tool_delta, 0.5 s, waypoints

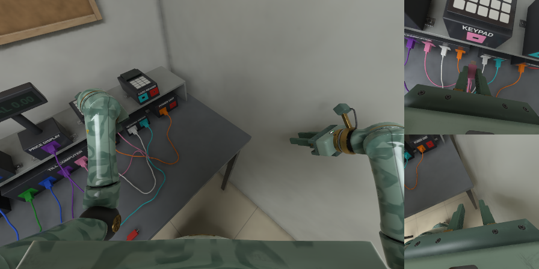R 331 434 310, -36 73 58, 85 -1 53, 34. L -329 449 369, -35 86 38, 71 -2 70, 18. Base. Head 0 53. Camera 628, 0 80 60, 100 0 0

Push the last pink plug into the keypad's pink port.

R500500500 L536494520502500500482 B500500500
